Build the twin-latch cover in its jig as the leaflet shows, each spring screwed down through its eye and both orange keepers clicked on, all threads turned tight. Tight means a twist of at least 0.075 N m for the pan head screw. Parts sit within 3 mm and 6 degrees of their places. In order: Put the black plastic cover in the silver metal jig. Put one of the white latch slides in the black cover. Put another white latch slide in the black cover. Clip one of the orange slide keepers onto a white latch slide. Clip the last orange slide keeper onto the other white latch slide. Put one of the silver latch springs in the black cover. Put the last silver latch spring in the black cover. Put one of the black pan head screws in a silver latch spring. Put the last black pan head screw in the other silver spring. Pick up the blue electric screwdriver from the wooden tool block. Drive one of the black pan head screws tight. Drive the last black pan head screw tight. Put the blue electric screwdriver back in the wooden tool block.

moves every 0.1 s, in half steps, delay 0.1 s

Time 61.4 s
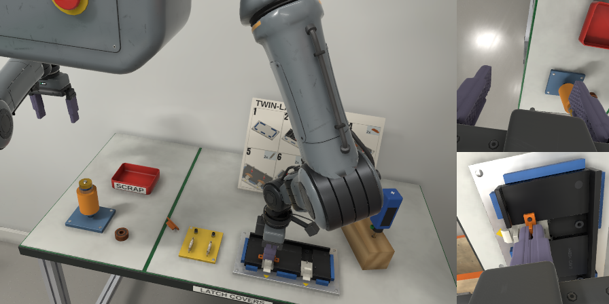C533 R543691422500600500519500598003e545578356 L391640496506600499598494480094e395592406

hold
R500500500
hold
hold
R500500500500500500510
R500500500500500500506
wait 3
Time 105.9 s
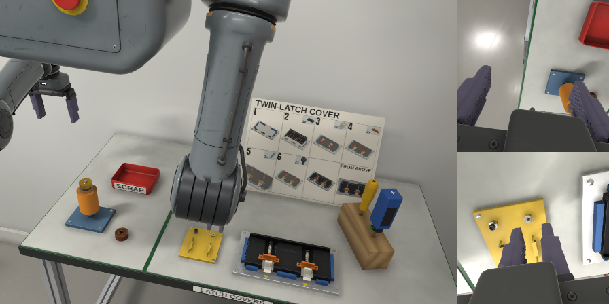C533 R505687442500600500598500480022e500588364 L391640496506600499598494480094e395592406

R455528509
R482528504
R496522501
R500512500
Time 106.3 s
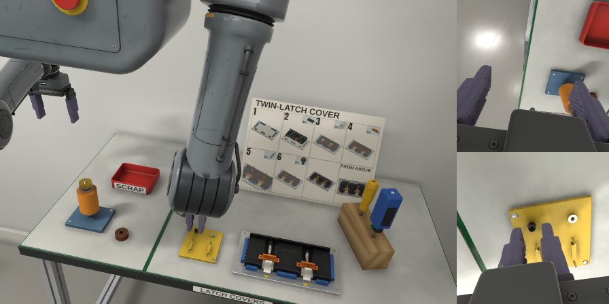C533 R494692444500600500598500481022e498589369 L391640496506600499598494480094e395592406

R500504500
hold
hold
R500500500500500500478
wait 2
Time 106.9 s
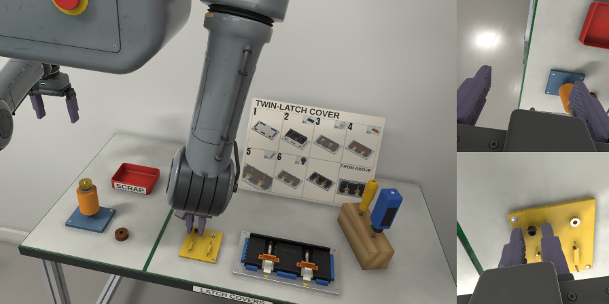C533 R494694444500600500598500480022e497589370 L391640496506600499598494480094e395592406

R500500502
hold
hold
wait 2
R500488500
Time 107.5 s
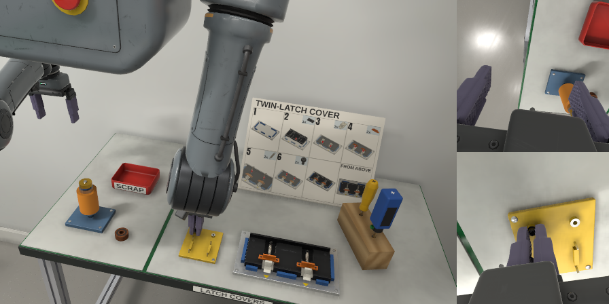C533 R494694444500600500598500480008e497589370 L391640496506600499598494480094e395592406

R504476499
R522464496
R546460493
R575472489
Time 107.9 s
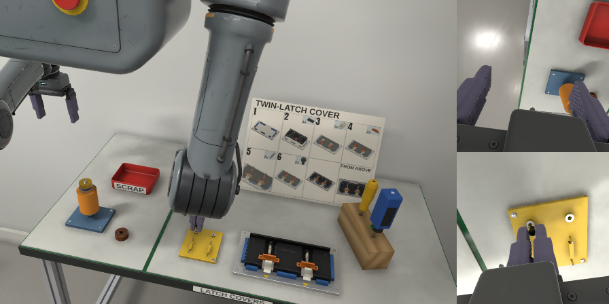C533 R496689444500600500598500481008e498589367 L391640496506600499598494480094e395592406

R593488486
R601496484
R599498484
R599498484
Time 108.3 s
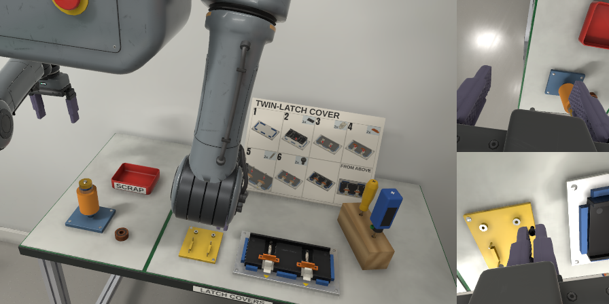C533 R515685441500600500598500481008e500588363 L391640496506600499598494480094e395592406

R601498486
R603500486
R601500486
R601498484
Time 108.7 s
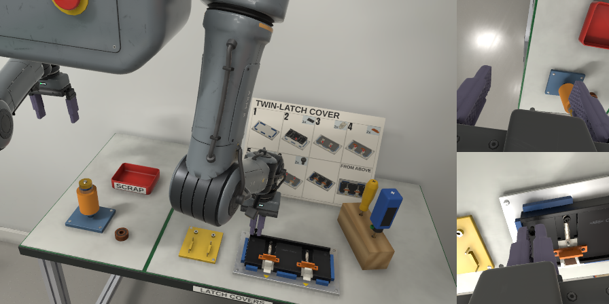C533 R538685437500600500598500481008e501589366 L391640496506600499598494480094e395592406

R601498484
R597498485
R591498486
R569498490
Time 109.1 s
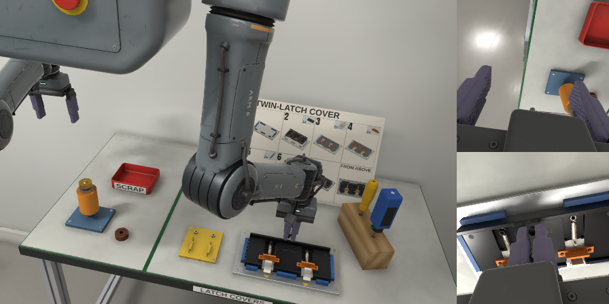C533 R560685434500600500598500480008e506591373 L391640496506600499598494480094e395592406

R546500493
R522504496
R506506499
hold
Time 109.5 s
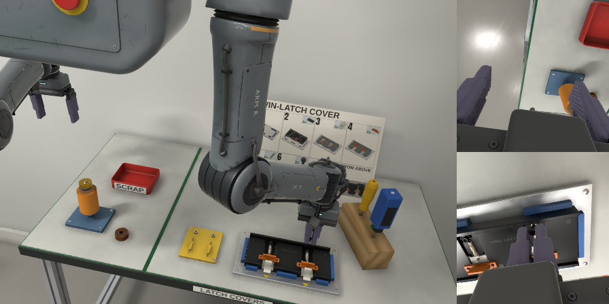C533 R571685432500600500598500480008e511592377 L391640496506600499598494480094e395592406

R500502500
hold
hold
hold
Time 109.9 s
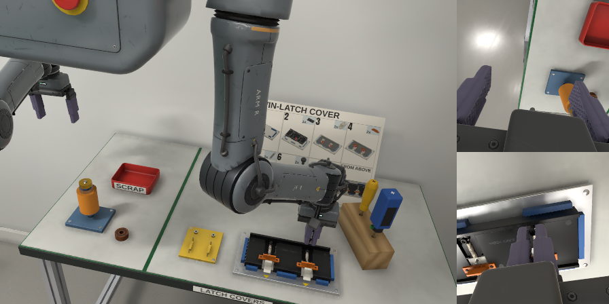C533 R571686432500600500598500480008e512592377 L391640496506600499598494480094e395592406

R498510492502500500500
R497522484504500499500e489500496
R495524485504498499500e491500498
R496520493
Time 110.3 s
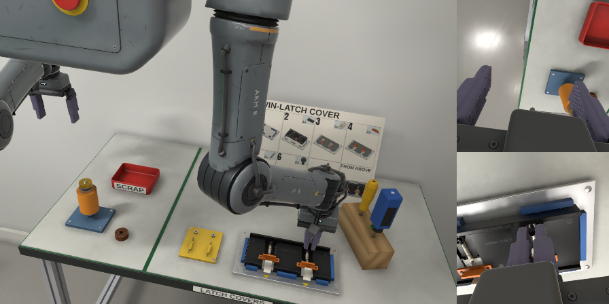C533 R570689430500600502598500481008e511592376 L391641496506600499598494480094e395592406

R500514498502500500500
R500508500
hold
R500502500
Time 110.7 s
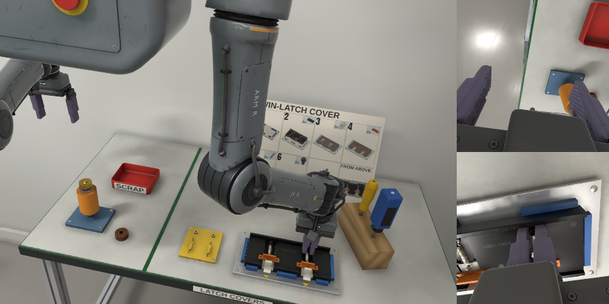C533 R570691429501600503598500481008e511592376 L391640496506600499598494480094e395592406

hold
R500504498
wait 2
R500496498
R500486500
R502480508
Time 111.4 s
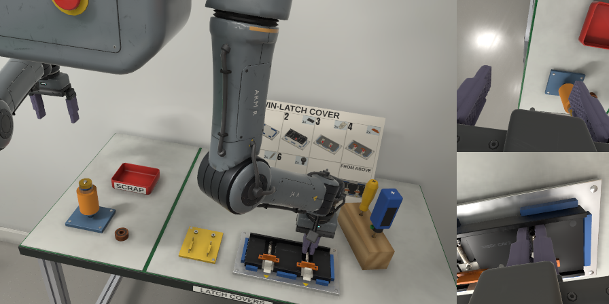C533 R570691429501600503598500481008e511592376 L391641496506600499598494480094e395592406

R502482512
R502488510
R501492506
hold
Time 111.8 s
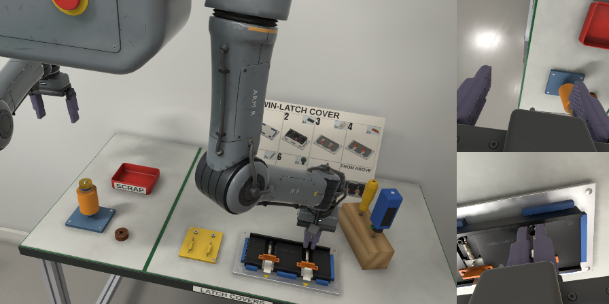C533 R571687431501600503598500481008e510592377 L391640496506600499598494480094e395592406

hold
hold
R499508494
R498516488
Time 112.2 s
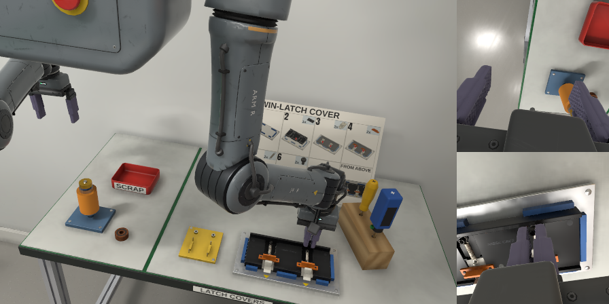C533 R571687431501600503598500481008e510592377 L391640496506600499598494480094e395592406

R498518490
R501514496
R500510500
R500510498
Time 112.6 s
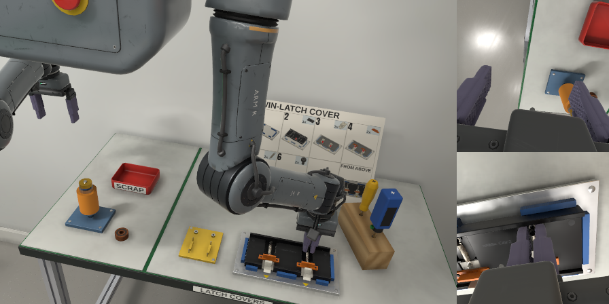C533 R570690430501600503598500481008e511592376 L391640496506600499598494480094e395592406

hold
R498512498
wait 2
R499512496
hold
R499514496
hold
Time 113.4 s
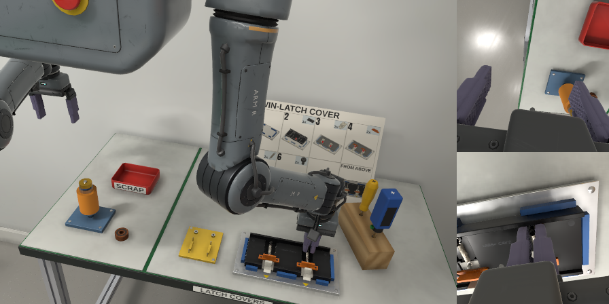C533 R571690430501600504598500481008e510592376 L391641496506600499598494480094e395592406

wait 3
R499504496
R500496498
R501488504
R502482512498500500500
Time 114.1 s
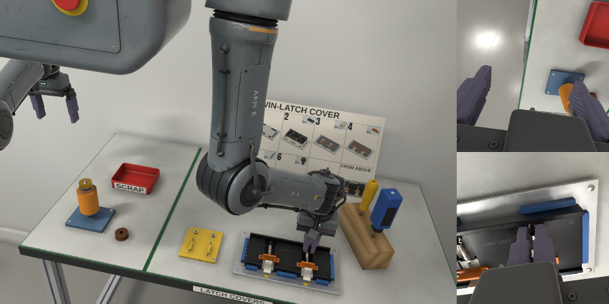C533 R571689429501600503598500481008e510592376 L391641496506600499598494480094e395593406

R500486512
R502492508
hold
hold
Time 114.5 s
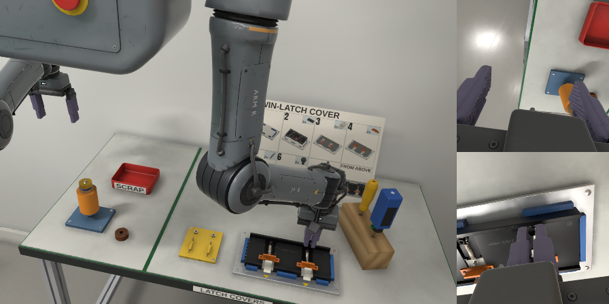C533 R571687432501600502598500481008e510592377 L391640496506600499598494480094e395592406

hold
R498508492
R495518487498500500500
R498518488
R499514496
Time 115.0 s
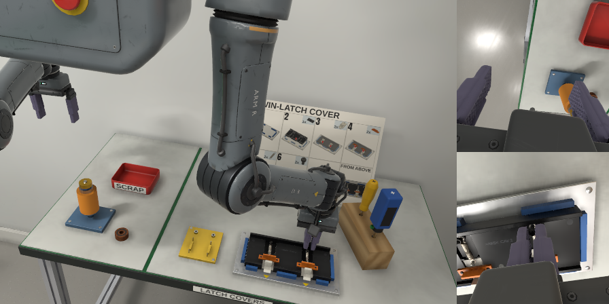C533 R570689430500600502598500481008e511592376 L391640496506600499598494480094e395592406

R500510500
R500506500
R500504500
R500504500
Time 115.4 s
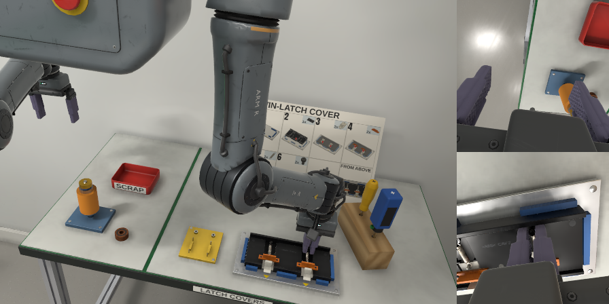C533 R570691429500600501598500481008e512592377 L391640496506600499598494480094e395592406

hold
hold
hold
R500504498
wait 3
R500494500
R500484502
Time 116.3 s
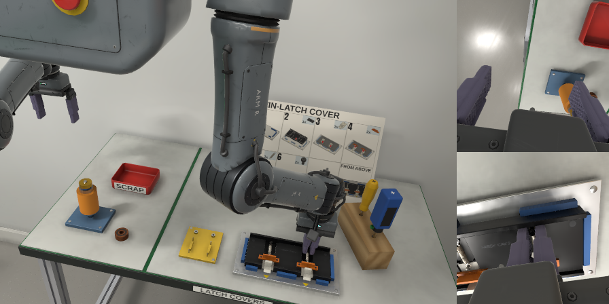C533 R570691429500600502598500481008e512592377 L391640496506600499598494480094e395592406

R502478510
R503478516
R503484514
R502490508
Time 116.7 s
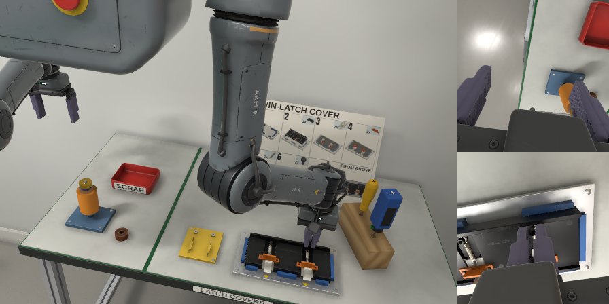C533 R571687432500600501598500481008e511592377 L391640496506600499598494480094e395592406

hold
hold
hold
R498510490
R497520484502500500500
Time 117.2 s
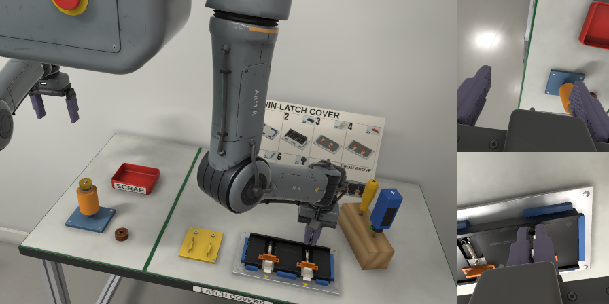C533 R571686432500600501598500481008e511592377 L391640496506600499598494480094e395592406

R497524484
R498520492
R500512498
R500506500
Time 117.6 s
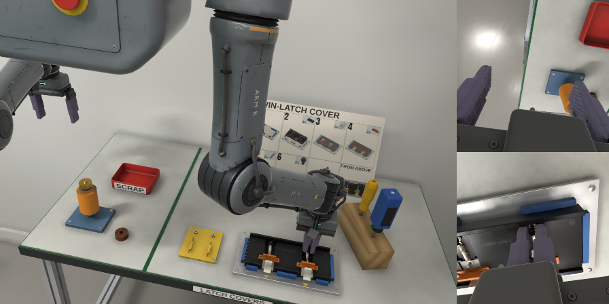C533 R570691429500600502598500481008e511592376 L391640496506600499598494480094e395592406

R500504500
hold
hold
R500502500
hold
hold
R500504500
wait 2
R500494500
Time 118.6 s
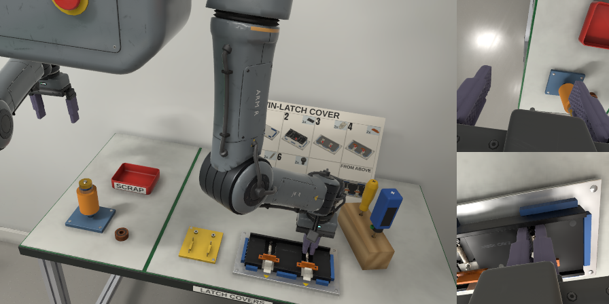C533 R570691429500600502598500481008e511592376 L391640496506600499598494480094e395592406

R500486502
R501482506
R502482510
R502488510
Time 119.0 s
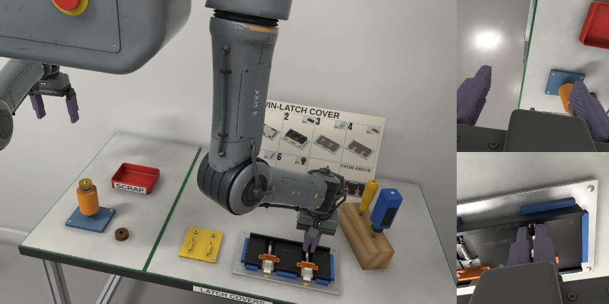C533 R570689430501600502598500481008e511592376 L391640496506600499598494480094e395592406

R502492508
hold
hold
hold
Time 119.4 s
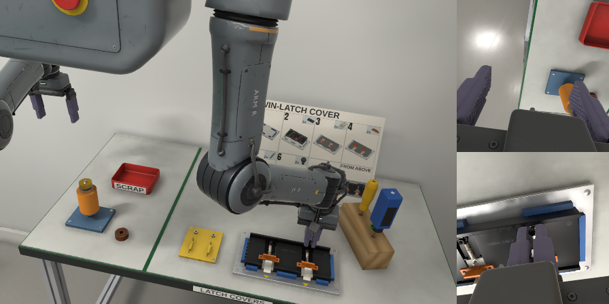C533 R571687431501600502598500481008e510592377 L391640496506600499598494480094e395592406

R499508494
R498516488502500500500
R498518488
R499516494
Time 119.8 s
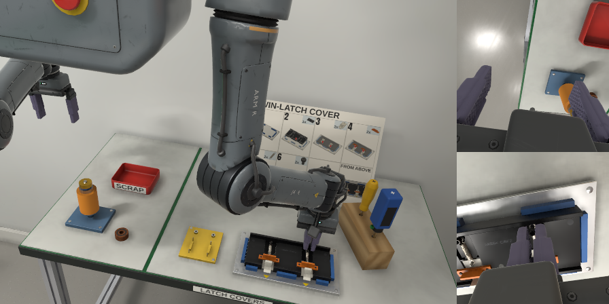C533 R570689430501600503598500481008e510592376 L391640496506600499598494480094e395592406

R500510500
R500506500
R500504500
hold
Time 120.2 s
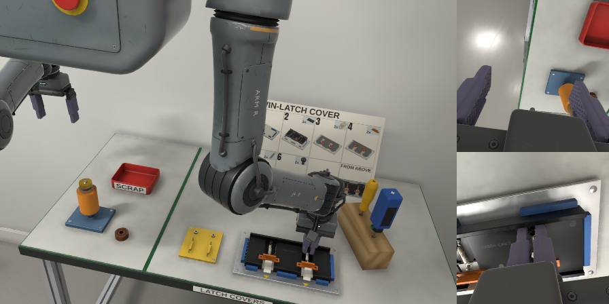C533 R570691429501600503598500481008e511592376 L391640496506600499598494480094e395592406

R500502500
hold
hold
R500504498
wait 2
R500494498
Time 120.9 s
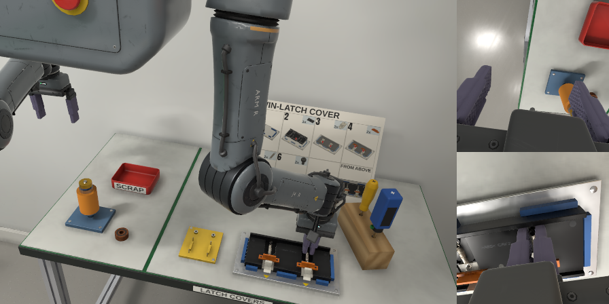C533 R570691429501600503598500481008e511592376 L391640496506600499598494480094e395592406

R500486500
R501482506
R502482512
R502486510
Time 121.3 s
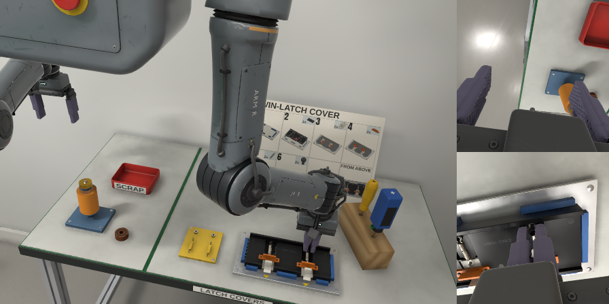C533 R570689429501600503598500481008e510592376 L391641496506600499598494480094e395592406

R502492508
hold
hold
hold
